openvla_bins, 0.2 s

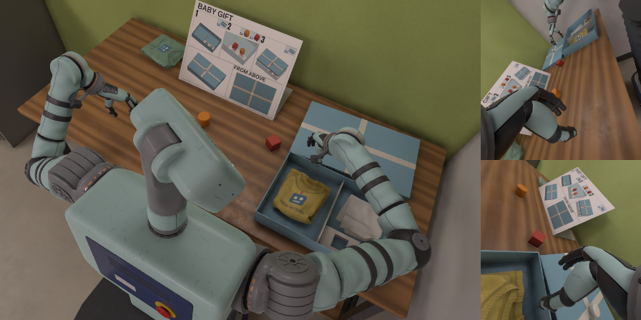R 232 -21 1088, -6 55 83, -19 -82 54, 63, tips 13 2 105, 18 77 106, 3 77 106. L -361 -145 1063, -7 55 83, -98 14 -17, 32, tips 13 -17 105, 18 -62 106, 3 -62 105. Base. Camera 994, 7 -55 -83

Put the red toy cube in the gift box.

109 113 138 128 121 117 199 128 128 128 128 128 128 128 128 128 128 128 128 128 128 128 103 128 128 128 128 128 128 128 128 128 128 128 128
